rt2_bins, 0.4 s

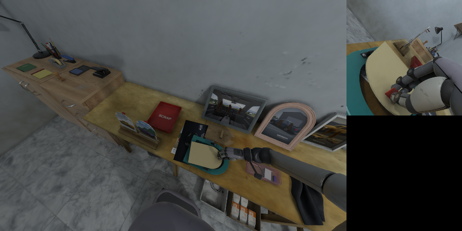R 417 -108 45, -8 41 -91, -13 90 42, 0, tips 13 35 104, 20 45 105, 6 46 105, -8 33 53. Base. Head 25 51. Camera 119 30 671, 56 27 -78, 43 -90 0

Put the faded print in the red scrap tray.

0 128 128 155 128 128 128 255 128 128 128 128 127 128 128 127 128 128 128 126 128 128 128 128 128
